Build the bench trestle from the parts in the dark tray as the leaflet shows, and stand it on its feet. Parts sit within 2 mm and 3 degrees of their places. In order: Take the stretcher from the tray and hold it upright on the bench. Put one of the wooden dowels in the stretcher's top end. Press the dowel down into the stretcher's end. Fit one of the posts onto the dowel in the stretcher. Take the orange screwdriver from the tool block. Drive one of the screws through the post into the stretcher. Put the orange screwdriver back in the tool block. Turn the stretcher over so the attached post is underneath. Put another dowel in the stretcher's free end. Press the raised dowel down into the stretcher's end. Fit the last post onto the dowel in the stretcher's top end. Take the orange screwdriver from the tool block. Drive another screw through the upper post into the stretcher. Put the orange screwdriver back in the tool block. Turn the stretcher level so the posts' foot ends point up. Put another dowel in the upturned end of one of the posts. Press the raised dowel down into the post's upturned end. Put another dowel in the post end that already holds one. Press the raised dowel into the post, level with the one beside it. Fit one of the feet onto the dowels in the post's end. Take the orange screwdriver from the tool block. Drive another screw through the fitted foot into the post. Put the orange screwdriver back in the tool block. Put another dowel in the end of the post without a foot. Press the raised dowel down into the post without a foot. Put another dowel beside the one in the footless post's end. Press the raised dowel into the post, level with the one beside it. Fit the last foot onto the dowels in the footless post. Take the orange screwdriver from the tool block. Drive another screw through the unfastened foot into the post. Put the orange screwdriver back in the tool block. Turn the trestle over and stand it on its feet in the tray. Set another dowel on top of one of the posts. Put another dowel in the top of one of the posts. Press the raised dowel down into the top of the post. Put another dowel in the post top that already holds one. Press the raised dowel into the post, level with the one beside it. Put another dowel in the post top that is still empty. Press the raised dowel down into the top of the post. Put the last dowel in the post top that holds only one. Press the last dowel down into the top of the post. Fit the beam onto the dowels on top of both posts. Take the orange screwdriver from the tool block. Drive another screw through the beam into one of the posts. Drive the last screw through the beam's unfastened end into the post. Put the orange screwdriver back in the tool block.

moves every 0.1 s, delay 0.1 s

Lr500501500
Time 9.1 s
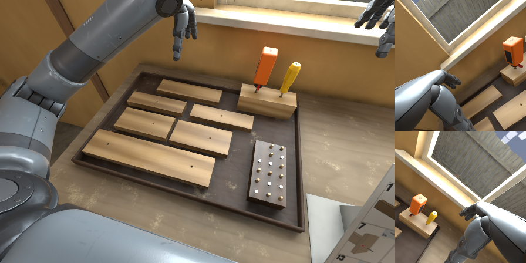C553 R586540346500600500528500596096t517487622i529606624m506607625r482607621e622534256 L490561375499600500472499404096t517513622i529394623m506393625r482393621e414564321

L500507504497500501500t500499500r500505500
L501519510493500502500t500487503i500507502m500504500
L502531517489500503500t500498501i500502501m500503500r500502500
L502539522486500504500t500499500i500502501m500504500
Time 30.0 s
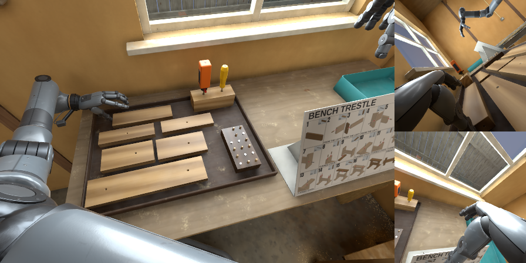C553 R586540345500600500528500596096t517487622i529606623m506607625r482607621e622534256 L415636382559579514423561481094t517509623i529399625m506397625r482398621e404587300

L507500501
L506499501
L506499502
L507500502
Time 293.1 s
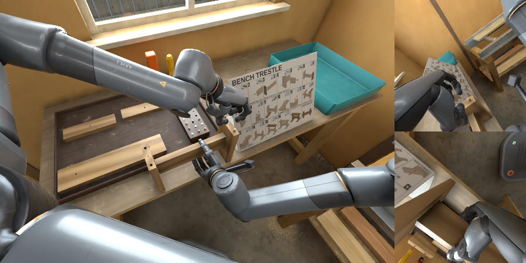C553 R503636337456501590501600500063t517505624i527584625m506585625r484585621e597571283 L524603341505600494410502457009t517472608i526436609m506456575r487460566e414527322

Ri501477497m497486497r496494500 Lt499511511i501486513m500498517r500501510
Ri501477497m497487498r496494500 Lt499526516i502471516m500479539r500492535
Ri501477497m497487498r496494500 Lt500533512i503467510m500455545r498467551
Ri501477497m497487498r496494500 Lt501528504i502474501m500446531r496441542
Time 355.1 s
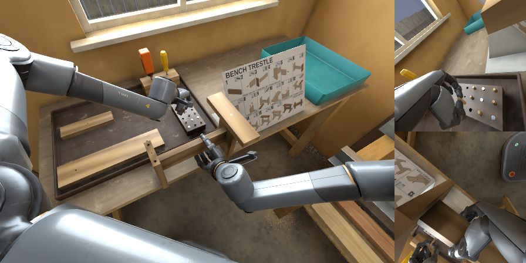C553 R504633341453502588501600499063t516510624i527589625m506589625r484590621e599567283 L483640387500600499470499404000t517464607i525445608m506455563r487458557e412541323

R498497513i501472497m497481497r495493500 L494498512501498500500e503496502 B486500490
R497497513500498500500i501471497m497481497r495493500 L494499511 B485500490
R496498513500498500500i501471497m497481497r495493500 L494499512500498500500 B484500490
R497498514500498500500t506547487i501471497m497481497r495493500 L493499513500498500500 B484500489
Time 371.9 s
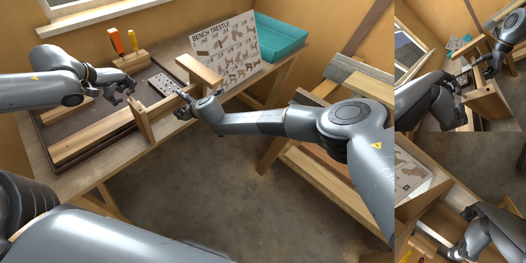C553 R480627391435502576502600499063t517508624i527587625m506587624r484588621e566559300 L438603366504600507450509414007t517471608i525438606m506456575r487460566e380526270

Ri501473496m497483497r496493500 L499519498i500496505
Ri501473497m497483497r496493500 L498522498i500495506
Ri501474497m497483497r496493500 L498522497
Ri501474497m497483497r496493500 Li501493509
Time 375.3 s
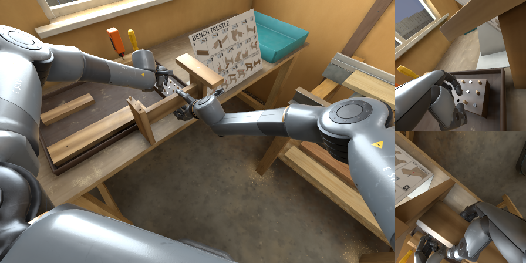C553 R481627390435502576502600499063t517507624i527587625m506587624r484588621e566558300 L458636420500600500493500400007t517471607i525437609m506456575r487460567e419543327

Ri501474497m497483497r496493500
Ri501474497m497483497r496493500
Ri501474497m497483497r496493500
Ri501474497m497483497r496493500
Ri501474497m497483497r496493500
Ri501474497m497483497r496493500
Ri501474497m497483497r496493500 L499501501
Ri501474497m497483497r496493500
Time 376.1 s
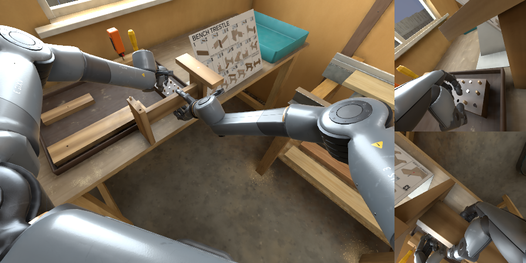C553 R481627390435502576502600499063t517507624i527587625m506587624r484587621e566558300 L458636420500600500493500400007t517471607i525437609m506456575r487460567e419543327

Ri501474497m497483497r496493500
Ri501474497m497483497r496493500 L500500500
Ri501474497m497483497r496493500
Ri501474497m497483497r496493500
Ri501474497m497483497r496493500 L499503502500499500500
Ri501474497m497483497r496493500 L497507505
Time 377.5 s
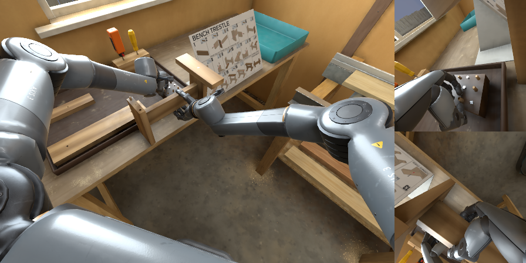C553 R481627390435502576502600499063t517507624i527587625m506587624r484587621e566558300 L457644421500600500494500400007t517471607i525437609m506456575r487460567e422548328

Ri501474497m497483497r496493500 L499500501
Ri501474497m497483497r496493500 Lt500496500i499504500
Ri501474497m497483497r496493500 Lt500495500i499505500
Ri501474497m497483497r496493500 Li499505500
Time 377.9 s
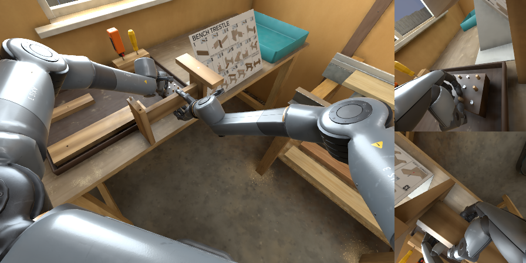C553 R481627390435502576502600499063t517507624i527587625m506587624r484587621e566558300 L457644421500600500494500400005t517469607i525439609m506456575r487460567e422549328

Ri501474497m497483497r496493500 Li499505500
Ri501474497m497483497r496493500 Lt500498500i499505500
Ri501474497m497483497r496493500 Lt500498500i499505500
Ri501474497m497483497r496493500 Lt500501500i500501499
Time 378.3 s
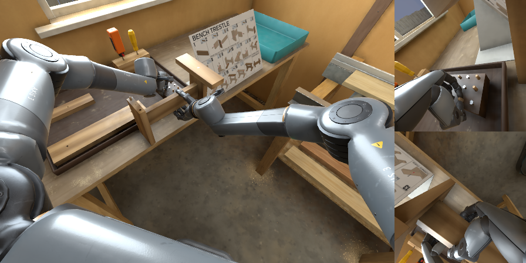C553 R481627390435502576502600499063t517507624i527587625m506587624r484587621e566558300 L457644421500600500494500400000t517465607i525445609m506456575r487460567e422549328

Ri501474497m497483497r496493500 Lt501499499i500502498m500500499r500500499
Ri501474497m497483497r496493500 Lt502496498i500504497m500500497r500500497
Ri501474497m497483497r496493500 Lt501494497i499505497
Ri501474497m497483497r496493500 Lt501495498m500500497r500500497
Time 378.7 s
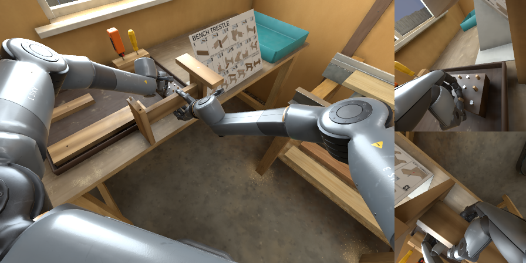C553 R481627390435502576502600499063t517507624i527587625m506587624r484587621e566558300 L457644421500600500494500400000t517465607i525446608m506456573r487460565e422549328

Ri501474497m497483497r496493500 Lt501495498i500506497m500500497r500500497
Ri501474497m497483497r496493500 Lt501497499i500504498m500500497r500500497
Ri501474497m497483497r496493500 Lt501499500i500503499m500500497r500500497
Ri501474497m497484497r496493500 Lm500500497r500499498
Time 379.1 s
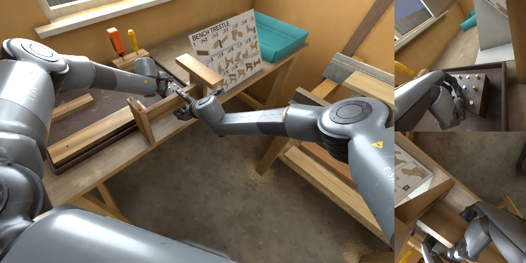C553 R481627390434502576502600499063t517507624i527587625m506587624r484587621e566558300 L457644421500600500494500400000t517465607i525446609m506456569r487460561e422549328

Ri501474497m497483497r496493500
Ri501474497m497483497r496493500
Ri501474497m497483497r496493500 L500499500
Ri501474497m497484497r496493500 L500497500
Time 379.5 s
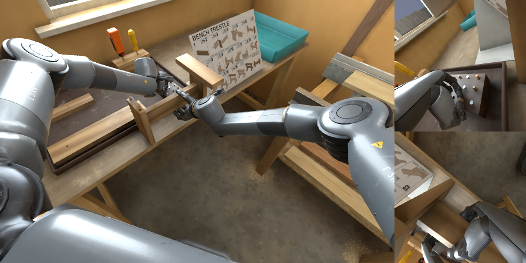C553 R481627390435502576502600499063t517507624i527587625m506587624r484587621e566558300 L457644421500600500494500400000t517465607i525446609m506456567r487459560e422549328

Ri501474497m497484497r496493500 L500494500
Ri501474497m497484497r496494500 L500490500
Ri501474497m497484497r496494500 L500487500
Ri501474497m497484497r496493500 L500485500
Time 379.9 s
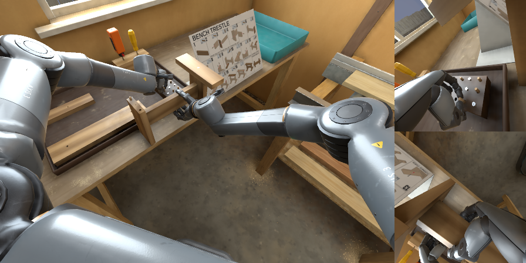C553 R481627390435502576502600499063t517507624i527587625m506587624r484587621e566558300 L457641421500600500494500400000t517465607i525446609m506456567r487459560e421547328

Ri501474497m497484497r496493500 L500482500
Ri501474497m497484497r496493500 L500480500e498484499
Ri501474497m497484497r496494500 L500479496500502501500
Ri501474497m497484498r496494500 L498476485500507500500
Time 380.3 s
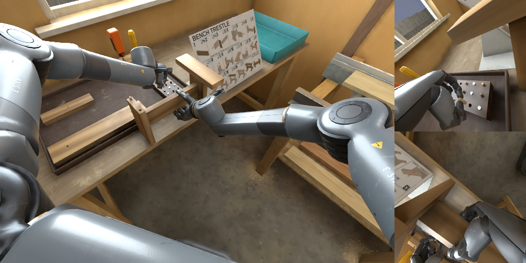C553 R481627390435502576502600499063t517507624i527587625m506587624r484587621e566559300 L458633421500600500493500400000t517465607i525446609m506456567r487459560e419542327

Ri501474497m497484498r496493500 L497472473500513500500
Ri501474497m497484497r496493500 L495465464501519500500t500497499m500500501
Ri501474497m497484497r496493500 L495462458501522499500t500496498m500499500
Ri501474497m497484497r496494500 L495460456500522499500i500504498m500500499r500499499
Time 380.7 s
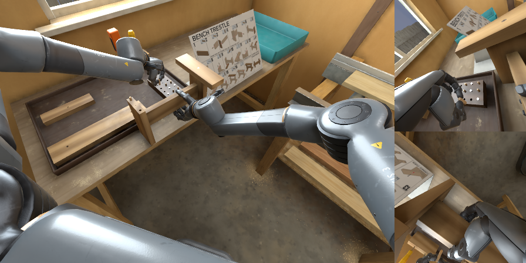C553 R481627390434502576502600499063t517507624i527587625m506587625r484587621e566559300 L456622411500600502476502403000t517465607i525446609m506456567r487459560e408532319

Ri501474497m497484497r496494500 L496460456500522500500t501495498m500500498r500499498
Ri501474497m497484497r496493500 L496461455500523499500i500505497m500500497r500499498
Ri501474497m497484497r496493500 L496465453499523499500r500499498
Ri501474497m497484497r496493500 L495471449499524500500t502494498i500506497
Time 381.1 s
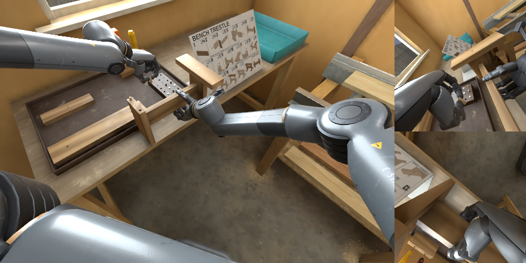C553 R480627390434502576502600499063t517507624i527587625m506587624r484587621e566559300 L454602390503600503443504418000t516465607i525446609m506455564r487458558e394522302

Ri501474497m497484497r496494500 L495482445500525500500
Ri501474497m497484497r496494500 L495498443500525499500
Ri501474497m497484497r496493500 L495509449500522499500
Ri501474497m497484497r496493500 L497511463499516500500
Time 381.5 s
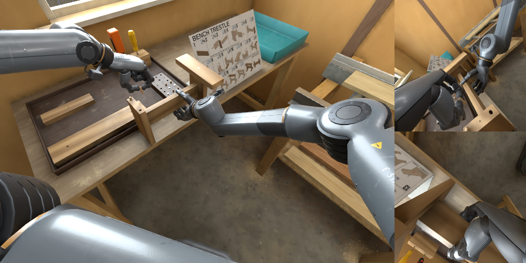C553 R481627390435502576502600499063t517507624i527587625m506587624r484587621e566559300 L453597367505600504418506443000t516464607i525447609m506455564r486457557e384522284

Ri501474497m497484497r496494500 L498509476499510500500
Ri501474497m497484497r496494500 L499505488499505500500
Ri501474497m497484497r496493500 L499503495
Ri501474497m497484497r496493500 L499501499499501500500
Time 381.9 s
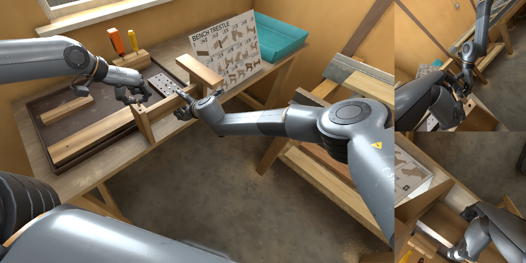C553 R481627390435502576502600499063t517507624i527587625m506587624r484587621e566559300 L452599357505600503411506454000t516464607i525447609m506455564r486457557e382524277

Ri501474497m497484497r496493500
Ri501474497m497484497r496494500
Ri501474497m497484497r496494500
Ri501474497m497484497r496494500
Ri501474497m497484497r496493500
Ri501474497m497484497r496493500 L500501500499500500500
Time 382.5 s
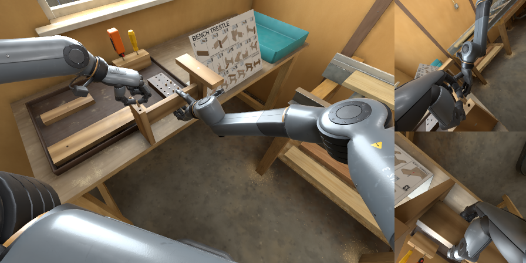C553 R481627390435502576502600499063t517507624i527587625m506587624r484587621e566559300 L452600357506600502411506455000t516464607i525447609m506455564r486457557e382524277

Ri501474497m497484497r496494500 L500502500496500501500
Ri501474497m497484497r496494500 L501503501494500501500
Ri501474497m497484497r496494500 L501503501494500501500
Ri501474497m497484497r496493500 L501504501495500502500
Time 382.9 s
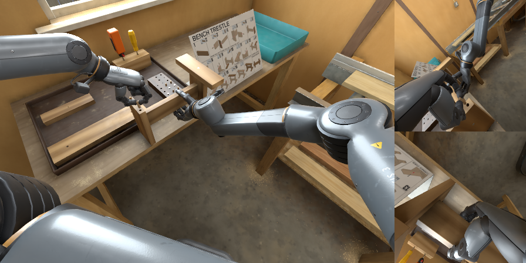C553 R481627390435502576502600499063t517507624i527587625m506587624r484587621e566559300 L452601357505600496411502455000t516464607i525447609m506455564r486457557e383523279

Ri501474497m497484497r496493500 L500504500
Ri501474497m497484497r496494500 L500504500
Ri501474497m497484497r496494500 L500504500
Ri501474497m497484497r496494500 L500504500
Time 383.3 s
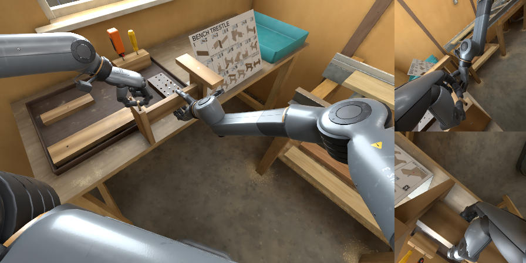C553 R481627390435502576502600499063t517507624i527587625m506587624r484587621e566559300 L452602357503600493411500455000t516464607i525447609m506455564r486457557e383523282

Ri501474497m497484497r496494500 L499504500
Ri501474497m497484497r496494500 L500504500
Ri501474497m497484497r496494500 L500504500
Ri501474497m497484497r496494500 L500504500
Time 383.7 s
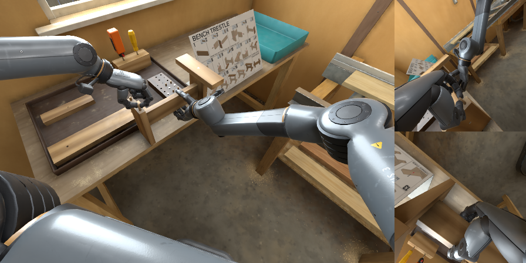C553 R481627390435502576502600499063t517507624i527587625m506587624r484587621e566559300 L452604357503600493411499455000t516465607i524447609m506455564r486457557e384523282

Ri501474497m497484497r496494500 L500504501
Ri501474497m497484497r496494500 L500504501
Ri501474497m497484497r496494500
Ri501474497m497484497r496494500
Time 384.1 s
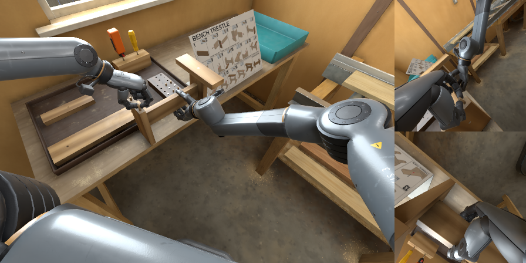C553 R481627390435502576502600499063t517507624i527587625m506587624r484587621e566559300 L452604357503600493411500455000t516465607i524447609m506455564r486457557e384523283

Ri501474497m497484497r496494500
Ri501474497m497484497r496494500
Ri501474497m497484497r496494500
Ri501474497m497484497r496494500
Ri501474497m497484497r496494500 L500500501
Ri501474497m497484498r496494500
Ri501474497m497484498r496494500 L500501501
Ri501474497m497484497r496494500
Ri501474497m497484497r496494500 L500500501
Ri501474497m497484497r496494500
Ri501474497m497484497r496494500
Ri501474497m497484497r496494500
Ri501474497m497484497r496494500 Lt502495498i500504498
Ri501474497m497484497r496494500 Lt501498499i500502499
Ri501474497m497484497r496494500 Lt500501500i500499500
Ri501474497m497484497r496494500
Ri501474497m497484497r496494500 L500501500t500502500i500498500
Ri501474497m497484497r496494500 Lt500503500i500497500
Ri501474497m497484497r496494500 Lt500506500i500494500m500500501r500500501
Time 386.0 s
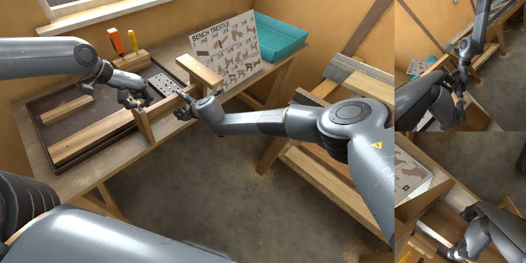C553 R481627390435502576502600499063t517507624i527587625m506587624r484587621e566559300 L452604357503600493411500455000t516467607i525446609m506455564r486457557e384523283

Ri501474497m497484497r496494500 Lt501507500i501491500m500501505r500501505
Ri501474497m497484497r496494500 Lt501503500m500502507
Ri501474497m497484497r496494500 Lm500501507r500501505
Ri501474497m497484497r496494500 L500499500t500499500i500499500m500500506r500501505
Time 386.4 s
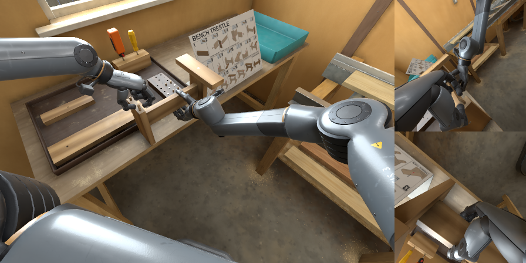C553 R481627390435502576502600499063t517507624i527587625m506587624r484587621e566559300 L452604357503600493411500455009t517473607i525437609m506457568r487458561e384523283

Ri501474497m497484497r496494500 L500494500m500499504r500501504
Ri501474497m497484497r496494500 L499488500r500501503
Ri501474497m497484497r496494500 L494490499
Ri501474497m497484497r496494500 L488495498m500500501
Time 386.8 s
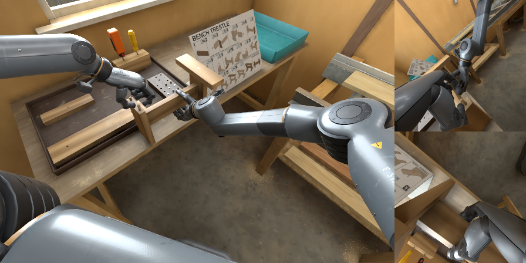C553 R481627390435502576502600499063t517507624i527587625m506587624r484587621e566559300 L452602357503600493411500455009t517472607i526436609m506456574r487459566e383523282

Ri501474497m497484497r496494500 L488498499
Ri501474497m497484497r496494500 L491501499
Ri501474497m497484497r496494500 L495503500
Ri501474497m497484497r496494500 L498505500
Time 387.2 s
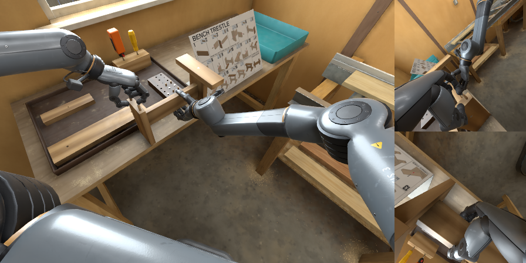C553 R481627390435502576502600499063t517507624i527587625m506587624r484587621e566559300 L448600356503600493411500455009t517472607i526436609m506456575r487460566e382524278

Rt505549487i501474497m497484497r496494500 L500507500
Ri501474497m497484497r496494500 L500510500
Ri501474497m497484497r496494500 L499513500i500499502
Ri501474497m497484497r496494500 L498515499
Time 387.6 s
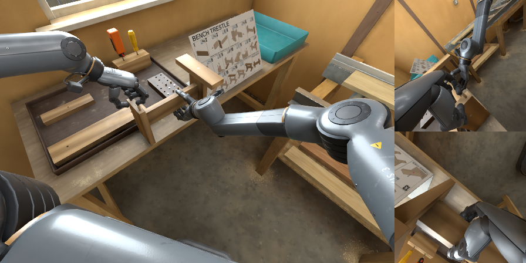C553 R480627390435502576502600499063t517507624i527587625m506587624r484587621e566559300 L447602357503600494411500455008t517472607i525437607m506456575r487460566e382524279

Ri501474497m497484497r496494500 L498516499i500497504
Ri501474497m497484497r496494500 L497518499
Ri501474497m497484497r496494500 L497520499i500495506
Ri501474497m497484497r496494500 L496522499i500494507
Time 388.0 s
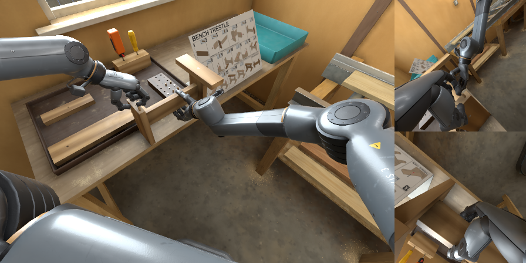C553 R480627391435502576502600499063t517507624i527587625m506587624r484587621e565559301 L448604357504600494411501455007t517472607i525439605m506456575r487460566e382523280

Ri501474497m497484497r496494500 Li500493509
Ri501474497m497484497r496494500 L495518498i501491510
Ri501474497m497484497r496494500 Li501490511
Ri501474497m497484497r496494500 Li501489512
Ri501474497m497484497r496494500 Li501488512
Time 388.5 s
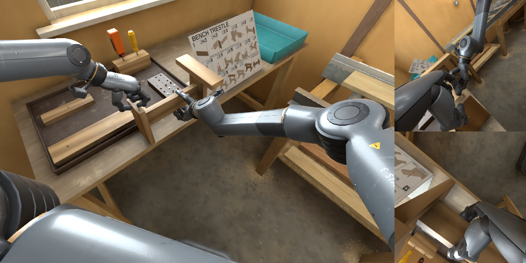C553 R480627391435502576502600499063t517507624i527587625m506587624r484587621e565559301 L448605357505600495411502455007t517472607i525440603m506456575r487460566e382523281

Ri501474497m497484497r496494500 Li501488512
Ri501473497m497483497r496494500 L495518499i501487511
Ri501473497m497483497r496494500 L495510499i501487511
Ri501473497m497484497r496494500 L496499499i501487511
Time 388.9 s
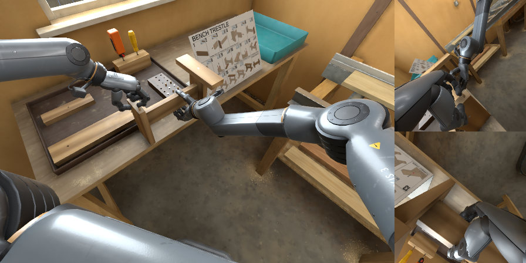C553 R480627391435502576502600499063t517507624i527587625m506587625r484588621e565559301 L448605357505600495411502455007t517472607i525440605m506456575r487460566e382524281

Ri501474496m497484497r496494500 L497492499i501488509
Ri501474497m497484498r496494500 L500486500i501489505
Ri501474497m497484498r496494500 L501481501i500494501
Ri501474497m497484498r496494500 L501478501i500506495
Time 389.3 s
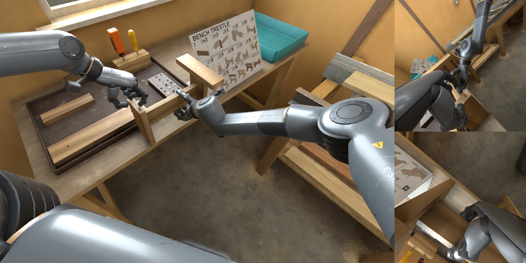C553 R481627390435502576502600499063t517507624i527586625m506587624r484587621e566558300 L447601356504600493411500455013t517472607i526429615m506456575r487460566e382523278

Ri501474497m497484497r496494500 L500485500i499509494
Ri501474497m497484497r496494500 Li499508495
Ri501474497m497484497r496494500
Ri501474497m497484497r496494500
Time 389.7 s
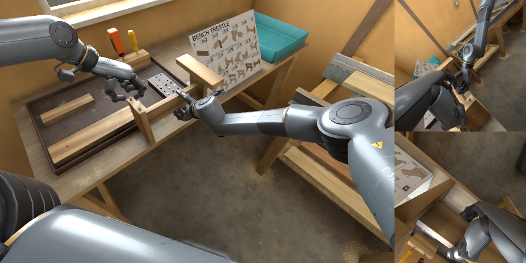C553 R481627390435502576502600499063t517507624i527587625m506587625r484587621e566559300 L447594356503600493411500455010t517472607i526434610m506456575r487460566e382523276

Ri501474497m497484497r496494500
Ri501474497m497484497r496494500
Ri501474497m497484497r496494500
Ri501474497m497484497r496494500 Li500499501
